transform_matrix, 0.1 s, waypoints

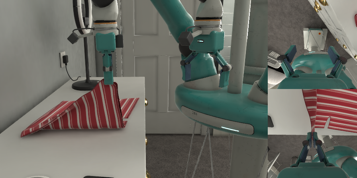R 527 -161 969, -3 -1 -100, -66 -75 2, 4. L 394 71 972, 0 0 -100, 0 -100 0, 96. Camera 951 409 1127, -65 -71 -26, -73 68 -1
right matrix: 0.753 -0.657 -0.026 0.527 -0.657 -0.753 -0.008 -0.161 -0.015 0.023 -1.000 0.969; gripper: 0.004
left matrix: 1.000 -0.001 -0.003 0.394 -0.001 -1.000 -0.001 0.071 -0.003 0.001 -1.000 0.972; gripper: 0.096

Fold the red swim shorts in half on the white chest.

right matrix: 0.621 -0.783 -0.047 0.485 -0.782 -0.622 0.040 -0.192 -0.060 0.012 -0.998 1.025; gripper: 0.000
left matrix: 1.000 -0.001 -0.001 0.393 -0.001 -1.000 -0.001 0.071 -0.001 0.001 -1.000 0.972
